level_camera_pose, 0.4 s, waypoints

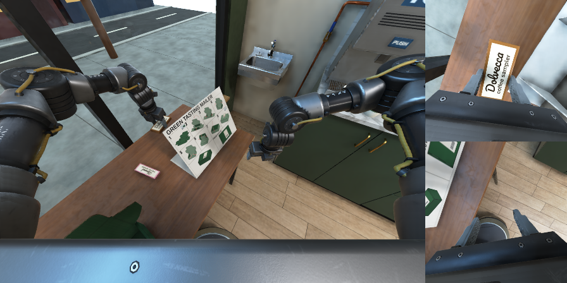R 202 543 340, -1 97 24, 100 -1 8, 73. L -282 541 541, 5 99 15, 94 0 -33, 54. Base. Head 0 52. Camera 697, 0 79 62, 100 0 0
R551636335499597524600499508073 L429635385505599515594500467054 B500500500 E500500

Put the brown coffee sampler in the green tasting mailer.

L429635385505599515594500467046 B493500521
